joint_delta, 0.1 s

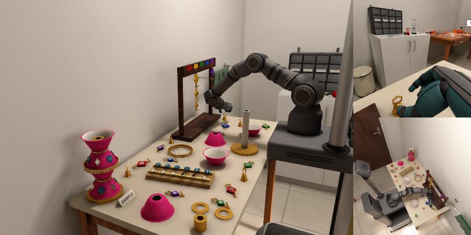R joints 18 57 8 78 114 -74 9, 504 -275 62, 32 -60 -74, -87 -50 3, 20, tips 13 17 104, 13 62 105, 5 36 62. Torso joints 525. Base. Camera 18 1214 537, 46 -83 -31, -88 -47 -3

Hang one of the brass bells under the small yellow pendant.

R499540503425540449518501t500499500i500500500m500501499 B500500500
